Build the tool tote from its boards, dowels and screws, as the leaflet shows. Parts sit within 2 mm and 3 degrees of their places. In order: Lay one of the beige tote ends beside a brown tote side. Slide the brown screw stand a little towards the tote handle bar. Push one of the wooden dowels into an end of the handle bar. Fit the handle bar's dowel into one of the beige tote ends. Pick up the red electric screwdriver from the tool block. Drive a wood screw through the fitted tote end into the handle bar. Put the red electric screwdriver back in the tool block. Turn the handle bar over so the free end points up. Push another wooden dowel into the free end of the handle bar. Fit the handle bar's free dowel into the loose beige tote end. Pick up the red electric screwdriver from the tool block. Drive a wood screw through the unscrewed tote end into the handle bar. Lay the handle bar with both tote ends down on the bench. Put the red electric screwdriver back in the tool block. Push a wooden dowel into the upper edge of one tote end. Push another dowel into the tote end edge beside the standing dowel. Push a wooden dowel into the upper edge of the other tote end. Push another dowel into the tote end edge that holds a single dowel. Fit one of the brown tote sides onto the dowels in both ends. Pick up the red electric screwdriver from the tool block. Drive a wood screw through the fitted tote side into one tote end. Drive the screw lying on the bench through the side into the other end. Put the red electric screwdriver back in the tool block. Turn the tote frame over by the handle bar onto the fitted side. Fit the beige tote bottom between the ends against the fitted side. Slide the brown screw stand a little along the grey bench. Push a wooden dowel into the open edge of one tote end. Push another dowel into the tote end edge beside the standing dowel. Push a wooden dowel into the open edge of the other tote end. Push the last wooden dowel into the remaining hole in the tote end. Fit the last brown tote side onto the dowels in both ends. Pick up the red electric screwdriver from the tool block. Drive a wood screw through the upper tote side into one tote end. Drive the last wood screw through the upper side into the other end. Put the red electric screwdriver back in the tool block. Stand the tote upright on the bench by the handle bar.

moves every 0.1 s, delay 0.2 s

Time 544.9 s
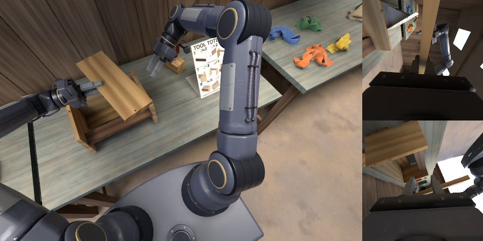C561 R475631372449574455552485416042e539556333 L431624351592500538500400500016e382579264 E473561

R534505496522472498500 L502487500499500500500
R535505495520472498500 L504479502496499502500
R537505492519471498500 L511478508490496506500
R538506490518470497500 L518482514483493511500
R538505489517470497500 L523486518478491515500
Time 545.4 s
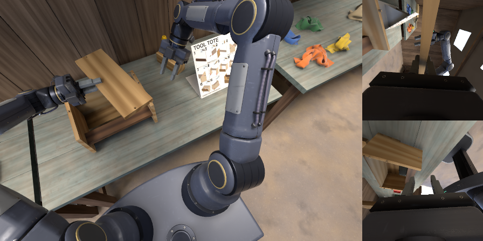C561 R490634371469589467584510447042e544550327 L432620352592503539501400503016e384575264 E473561

R539505488516470496500 L524489520478488517500
R540505485515469495500 L524492521481485519500
R540505482514469495500 L524495521484482520500
R537504482512471495500 L523499523489479520500
R533504483510475495500 L523501524495478519500
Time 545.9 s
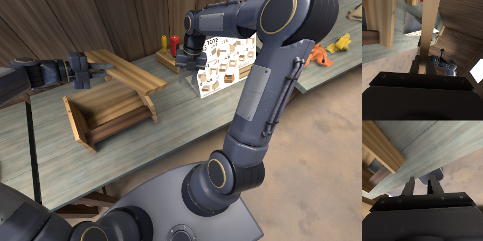C561 R513638364490599486599511510042e554540311 L444614363573548548526415546016e408550264 E473561

R524503487508481495500 L520502523501481516500
R516501491505487497500 L519502521506484512500
R508500495502494498500 L518504518509486508500
L521507518513486505500
L527512517518487503500
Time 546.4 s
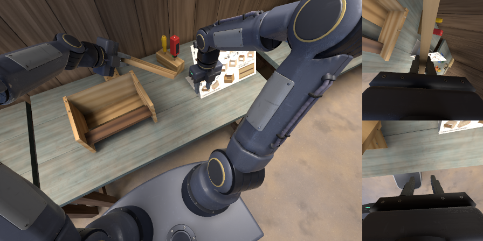C561 R526640358500600499589501546042e558536302 L455615376534566567530425558016e430541267 E473561

R499499498 L531517515522487501500
L533524509524490497500e475539541
L533527502525494492500e474552548
L534529495526497488500
L529531489523500487500
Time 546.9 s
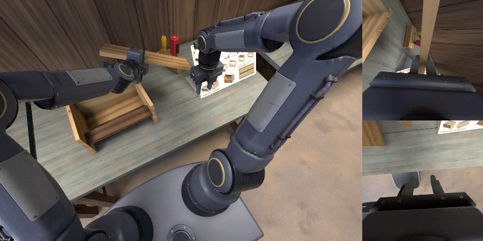C561 R526640358500600500589500546042e558536302 L468623384515542590521410538016e429549278 E473561

L523528486519501489500
L515522487514501492500
L508511491508501495500
L503504495504501498500
hold
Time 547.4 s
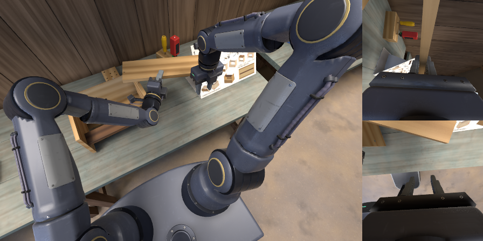C561 R526640358500600499589500546042e558536302 L483639379518501598501400501016e425581299 E473561

hold
hold
hold
B503503508
B508507523
B514513539
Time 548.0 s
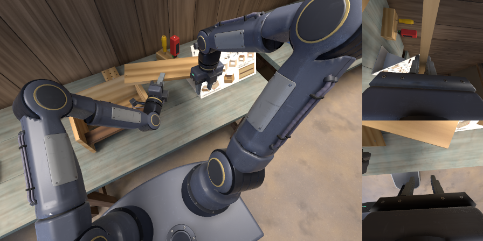C561 R526640358500600499589500546042e557536302 L484640378518500598500400500016e424581299 E473561

B519518553
B522521563
B524523568
B523522565
B521520560
